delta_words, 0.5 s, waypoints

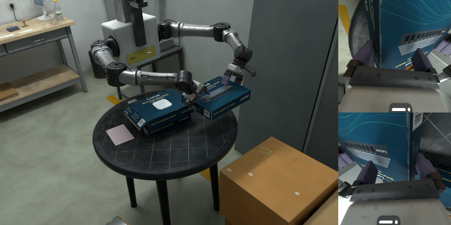R 85 776 1300, 43 84 33, -67 54 -51, 94. L 261 775 1434, -43 84 -33, -66 -54 -52, 94. Base. Camera 1724, -5 54 84, 100 9 0

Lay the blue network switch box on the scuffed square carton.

R right 8 up 5 away 7 tipaway 1 tipright 2 L left 8 up 4 near 7 tipnear 2 tipleft 2 B502500500
